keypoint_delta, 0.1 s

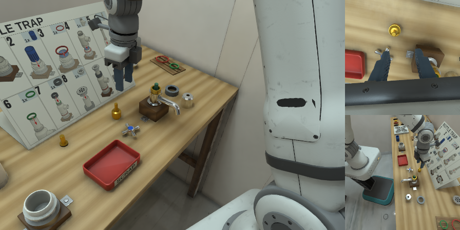R -93 380 566, 0 100 0, 34 0 94, 41. Camera 1332, 8 65 76, 99 -12 0

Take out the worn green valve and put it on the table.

R553483519501500500501501500
